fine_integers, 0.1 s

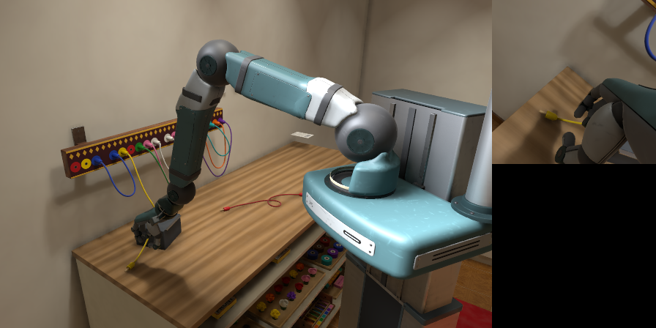R 451 -421 887, 12 3 -99, 53 -85 4, 16, tips 17 25 107, 17 69 108, 6 43 74. Base. Camera 535 530 1506, -36 -86 -37, -92 39 0
45130,-42129,88728,30016,8715,1975,1562,1698,2529,10677,1697,6871,10803,618,4309,7426,0,0,0

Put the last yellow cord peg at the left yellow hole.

48028,-44884,85422,28915,11396,-110,1580,1750,2512,10699,1687,6847,10818,619,4311,7439,-1,0,-1
